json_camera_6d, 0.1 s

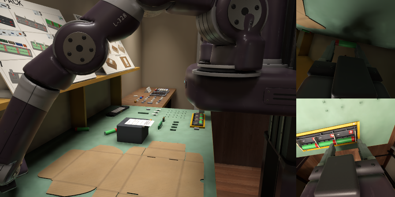R 308 59 1317, -1 98 22, 24 -21 95, 72. L -384 209 618, -45 38 81, -79 26 -56, 64. Base. Camera 384, 1 -98 -21
{"right": {"position": [0.308, 0.059, 1.317], "rotation": [-0.972, -0.058, 0.229, 0.236, -0.210, 0.949], "gripper": 0.072}, "left": {"position": [-0.384, 0.209, 0.618], "rotation": [0.425, 0.886, -0.183, -0.786, 0.261, -0.561], "gripper": 0.064}, "base": [0.000, 0.000, 0.000]}

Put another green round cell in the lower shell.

{"right": {"position": [0.308, 0.059, 1.317], "rotation": [-0.972, -0.059, 0.229, 0.236, -0.212, 0.948], "gripper": 0.072}, "left": {"position": [-0.389, 0.205, 0.604], "rotation": [0.673, 0.739, 0.019, -0.590, 0.553, -0.588], "gripper": 0.054}, "base": [0.000, 0.000, 0.000]}
